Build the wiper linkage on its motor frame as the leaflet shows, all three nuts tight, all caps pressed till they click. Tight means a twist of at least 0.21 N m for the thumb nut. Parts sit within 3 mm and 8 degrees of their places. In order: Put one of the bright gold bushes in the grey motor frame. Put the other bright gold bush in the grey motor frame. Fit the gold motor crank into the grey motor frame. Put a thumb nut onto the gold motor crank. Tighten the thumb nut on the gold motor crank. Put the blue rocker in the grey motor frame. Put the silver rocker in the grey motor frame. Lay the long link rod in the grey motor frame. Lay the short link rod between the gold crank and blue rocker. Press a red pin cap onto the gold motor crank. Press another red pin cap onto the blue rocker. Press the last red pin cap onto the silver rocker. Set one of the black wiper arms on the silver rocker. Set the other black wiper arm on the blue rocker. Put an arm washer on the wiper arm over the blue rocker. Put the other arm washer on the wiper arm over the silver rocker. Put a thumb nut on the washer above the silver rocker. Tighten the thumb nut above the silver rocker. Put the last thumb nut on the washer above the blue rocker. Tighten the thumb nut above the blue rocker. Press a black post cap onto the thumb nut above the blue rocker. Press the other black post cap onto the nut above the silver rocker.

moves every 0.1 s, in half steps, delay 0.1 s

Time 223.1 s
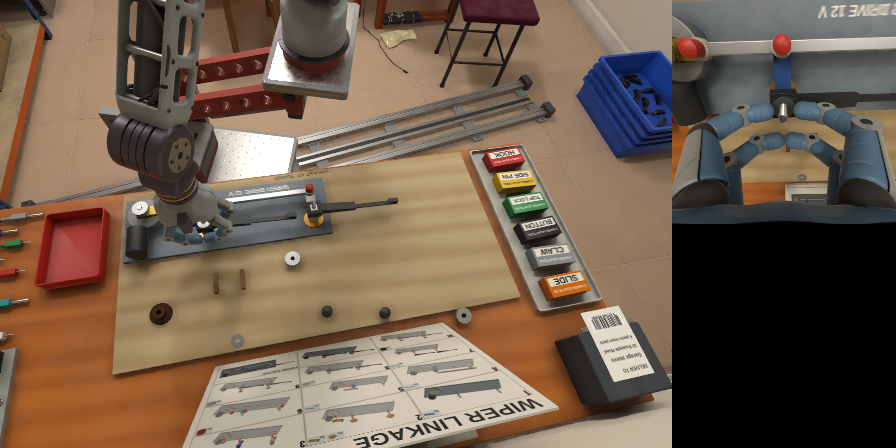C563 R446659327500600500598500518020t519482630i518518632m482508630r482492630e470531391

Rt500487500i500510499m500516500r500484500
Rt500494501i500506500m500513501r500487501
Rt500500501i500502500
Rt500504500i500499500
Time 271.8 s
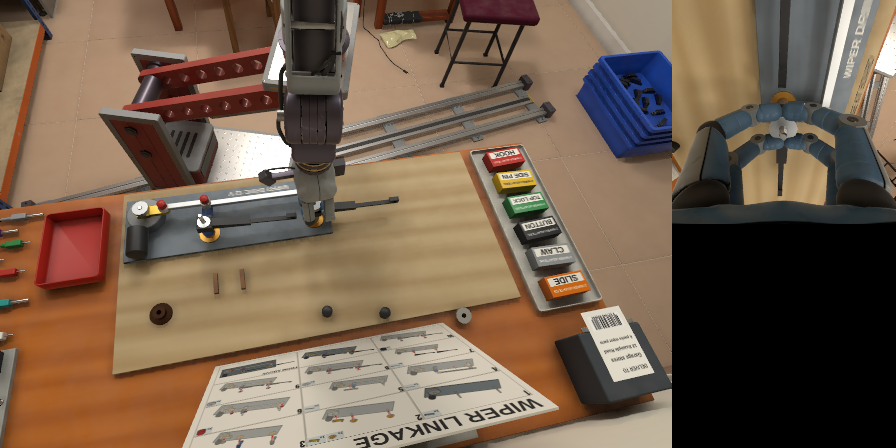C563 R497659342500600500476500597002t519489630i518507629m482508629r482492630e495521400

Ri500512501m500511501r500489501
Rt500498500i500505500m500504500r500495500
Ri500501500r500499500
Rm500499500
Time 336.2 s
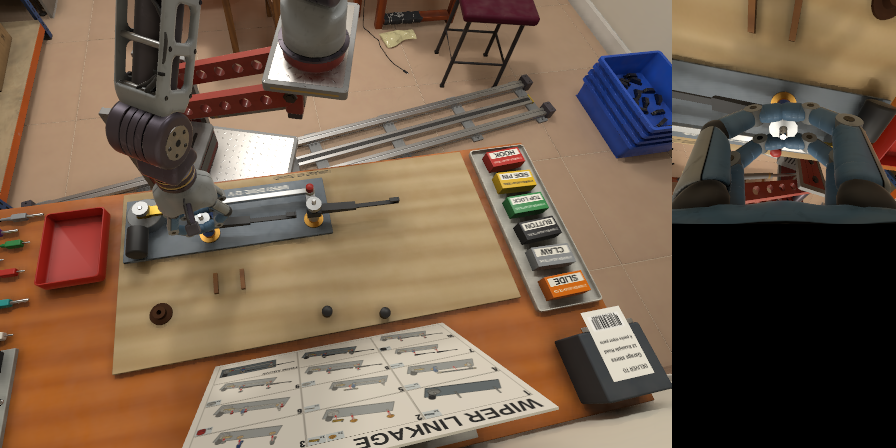C563 R445659332500600500404500471000t518494629i518503630m482505630r482496630e469529394

R502500499500614500500
R502500499500590500500
R502500499500546500500
R502500499500514500500i500485488m500480487r500516487
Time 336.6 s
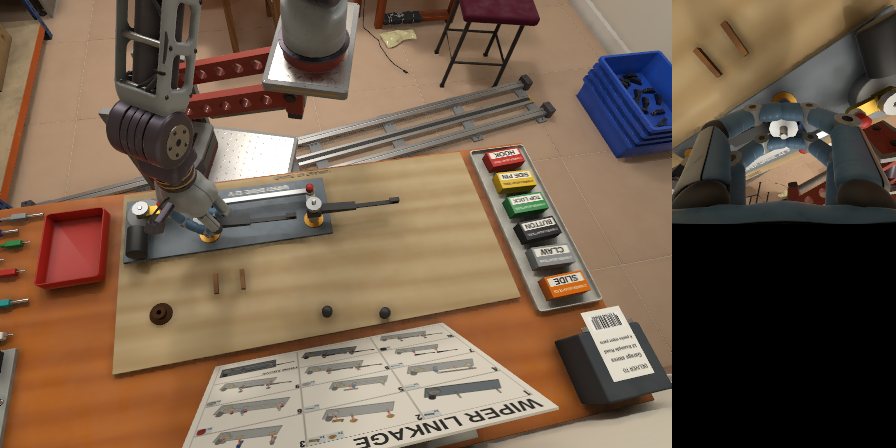C563 R445659332500600500408500538000t519493630i518502630m482507630r482498630e469528394

hold
Rt499512493m500479487
R502500499500516500500
R502500499500560500500i500485487
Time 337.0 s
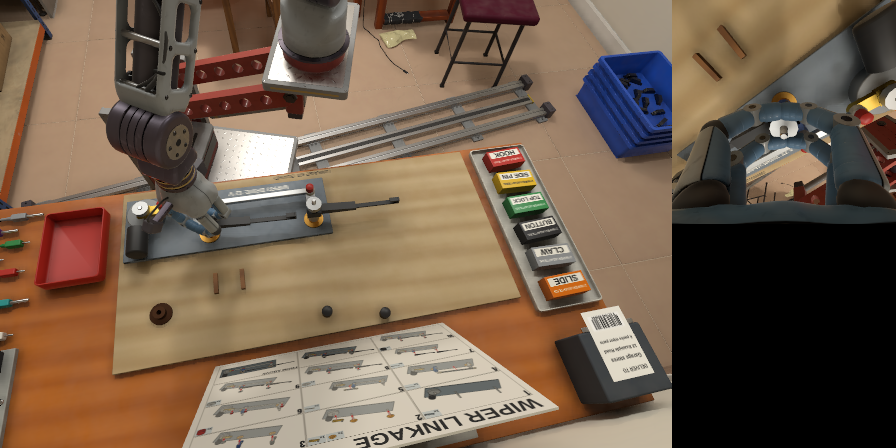C563 R445659332500600500409500540000t519493630i518501630m482507631r482498631e469528394

R500500500500600500500t500512492
R500500500500620500500
R500500500500612500500
R502500499498570501500
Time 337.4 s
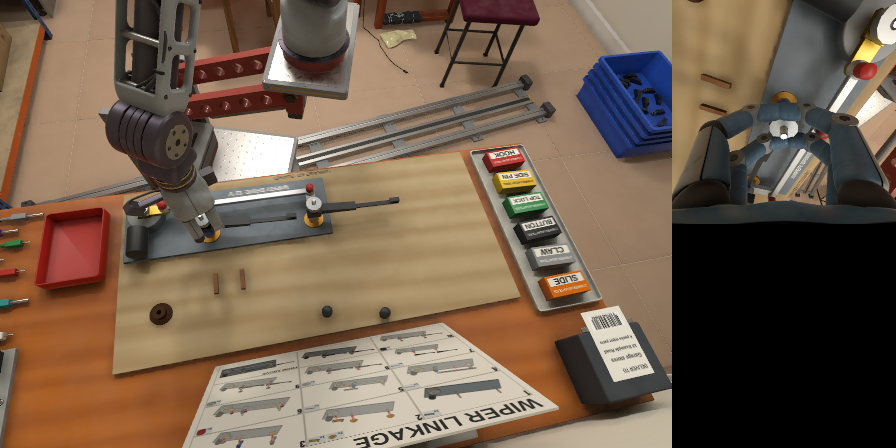C563 R445659332500600500453500588000t519492630i518500630m482508631r482500631e469528394

hold
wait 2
Rt500511494i500491490m500481489r500509489
Rt500502498i500503496m500494496r500497496
Rt500493501i500515500m500506499r500485499
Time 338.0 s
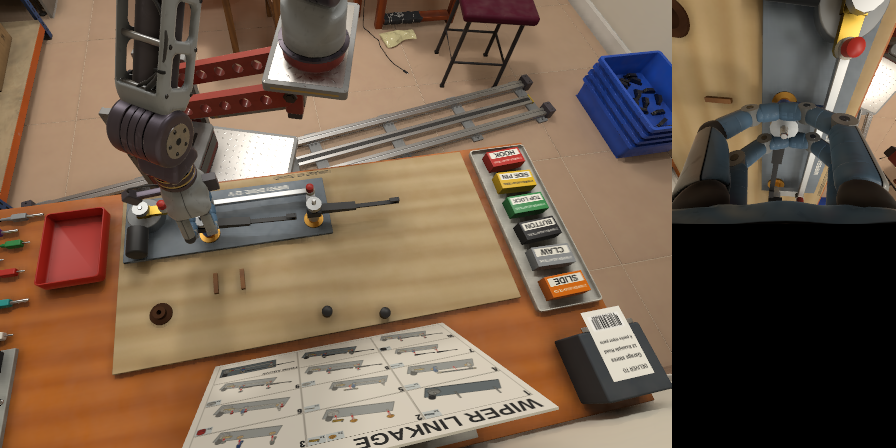C563 R446659332500600499470501595000t519491630i518500630m482509631r482500631e469528394

Rt500491502i500518501m500508501r500481501
Ri500522502r500478502
R500494500t500496501i500525504r500475504
Ri500528505m500502500r500472505
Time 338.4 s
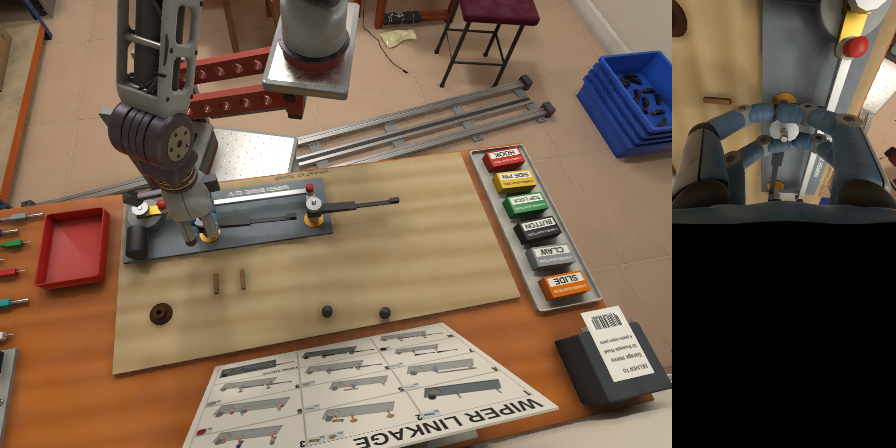C563 R446660332500600500470500595002t519483631i518501625m482516630r482499626e469529394

Ri500530506r500470506
Ri500517503r500486502
Ri500498501r500503501
R502482499i500490500r500510500
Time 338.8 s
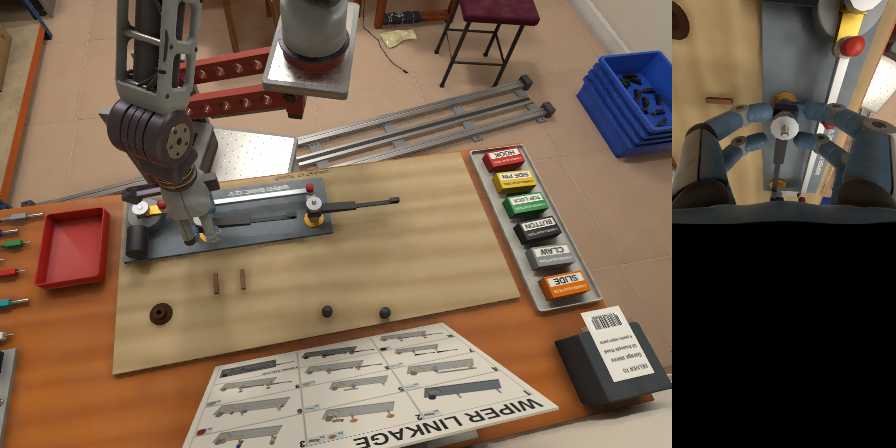C563 R446658332500600499472501596031t519481631i518529631m482518631r482471631e469528394

R507456495
R535450480500498500500
R573468458502496499500
R601494442502494499500r500501500
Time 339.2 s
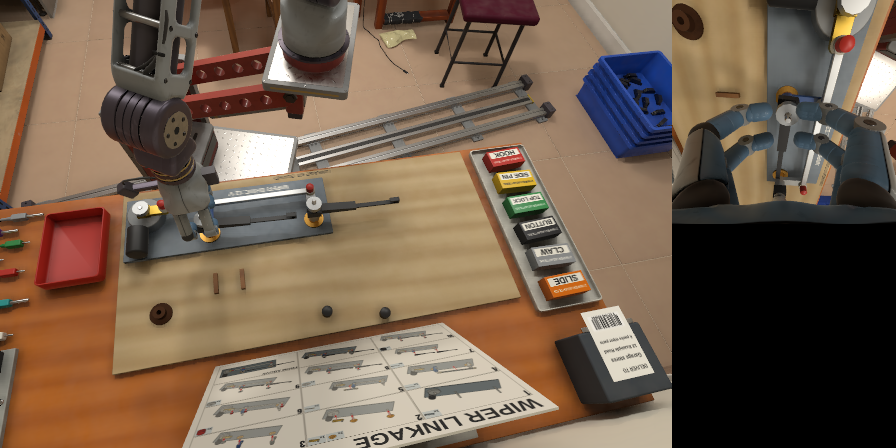C563 R448652330500600499472501596022t519481631i518519631m482518631r482481631e472525397

R607510437500494500500i500499500
R610520438500494500500
R610522438500494500500
R610522438500492500500
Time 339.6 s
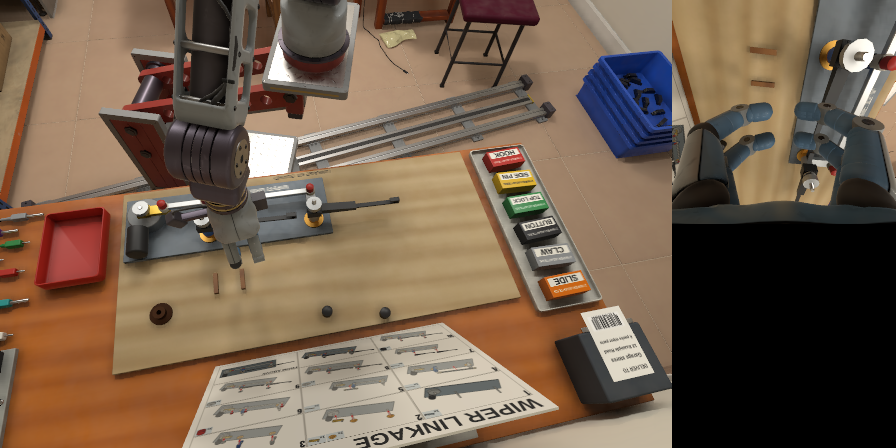C563 R470652318500600500468500595021t519482631i518518631m482518631r482482631e482529390

R609522439499492498500
R607524437499494498500
R607524437499494498500
R596520445499494498500
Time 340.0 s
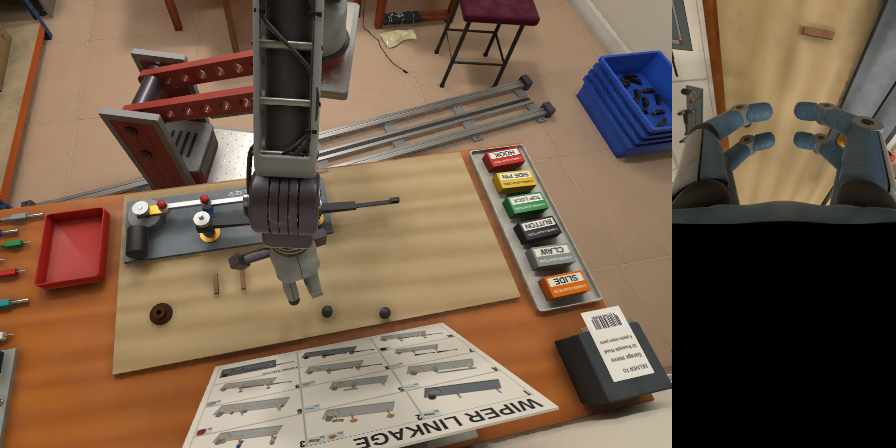C563 R492657305500600500463500593021t519481631i518518631m482518631r482482631e493537380

R573514458
R543508475499498498500
hold
R502500499
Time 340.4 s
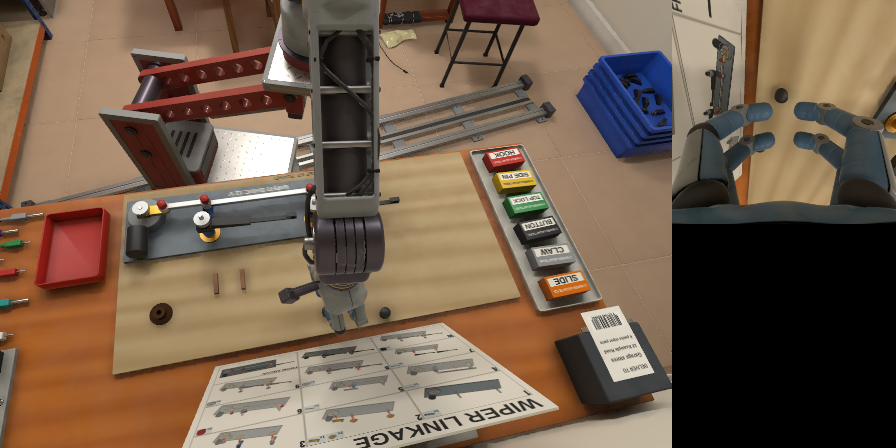C563 R508660296500600500460500592021t519481631i518518631m482518631r482482631e501544374

R498500501500500500500
Ri500501500m500501500r500499500
R500512500t500496500i500504500m500504500r500496500
R501528502i500505500m500505500r500495500
R503546500
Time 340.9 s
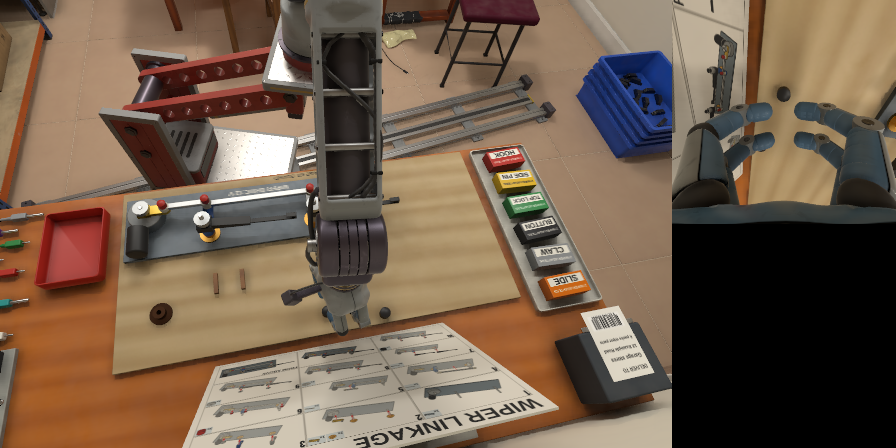C563 R509661296500600500460500592022t519481631i518519631m482519631r482481631e501545374

R503554500r500498500
R501552502
R500538500
R500522500
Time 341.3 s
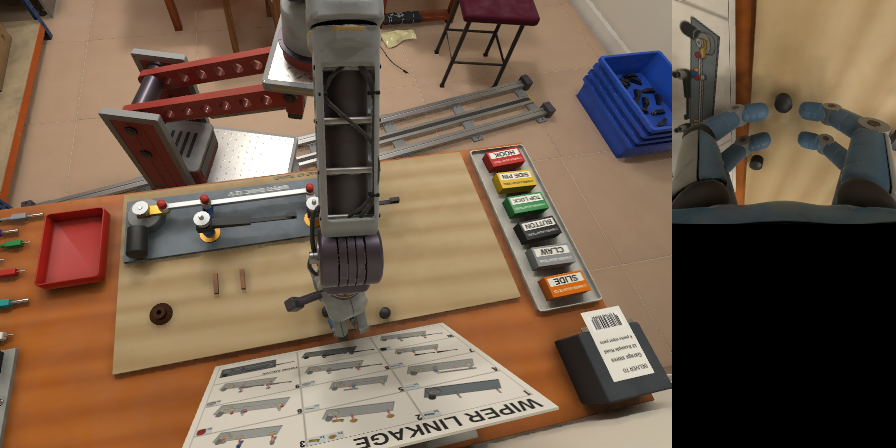C563 R509671296500600500460500592030t519477631i518523631m482523631r482477631e502550370

hold
hold
Rt500502500i500499500m500499500r500501500
Rt500505500i500495500m500496500r500504500
Rt500506500m500495500r500505500
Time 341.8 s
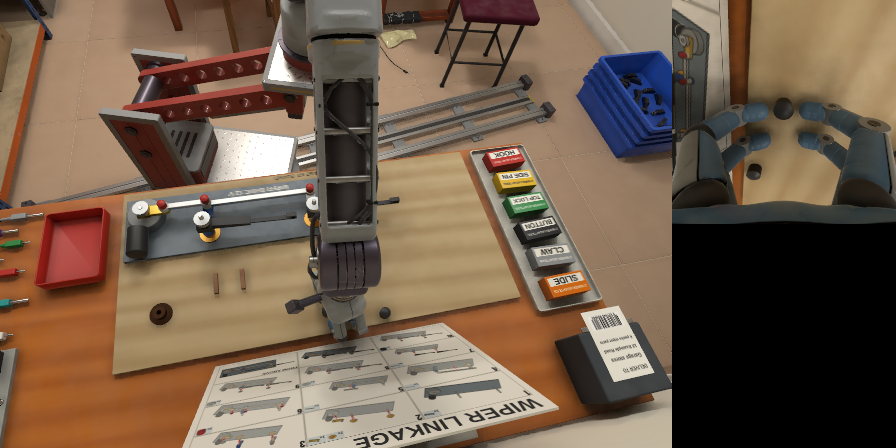C563 R509674296500600500460500592029t519478631i518523631m482523631r482477631e502551369

Ri500495500m500495500r500505500
Ri500495500m500495500r500505500
Rt500502500i500495500m500495500r500505500
Rt500497500i500499500m500495500r500505500
